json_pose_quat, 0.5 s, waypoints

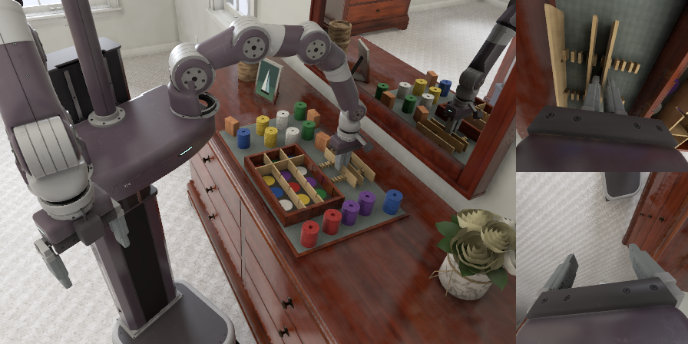R 319 -262 361, 0 0 -100, 0 100 0, 94. L 331 576 41, 0 0 -100, -42 -91 0, 13. Base. Camera 761 -384 877, -48 58 -65, 76 65 2
{"right": {"position": [0.319, -0.262, 0.361], "rotation": [0.001, 0.000, -1.000, 0.000], "gripper": 0.094}, "left": {"position": [0.331, 0.576, 0.041], "rotation": [0.000, -0.977, 0.215, 0.001], "gripper": 0.013}, "base": [0.000, 0.000, 0.000]}

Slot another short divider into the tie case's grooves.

{"right": {"position": [0.318, -0.262, 0.361], "rotation": [0.002, 0.000, -1.000, -0.001]}, "left": {"position": [0.331, 0.576, 0.046], "gripper": 0.000}}
